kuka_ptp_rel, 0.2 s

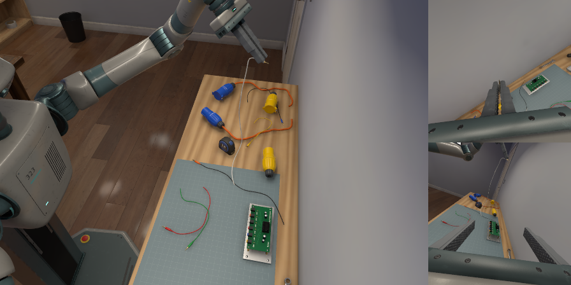R joints 40 43 -5 86 -65 82 -69, 666 -306 1072, 27 94 -18, 94 -22 25, 128. L joints 103 41 -47 84 -104 100 7, 729 296 1359, 67 -25 -70, -48 -86 -15, 7. Torso joints 664. Camera 654 -535 1852, -5 69 -72, 100 8 1

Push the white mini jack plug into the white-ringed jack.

L: GRIP(0.2)
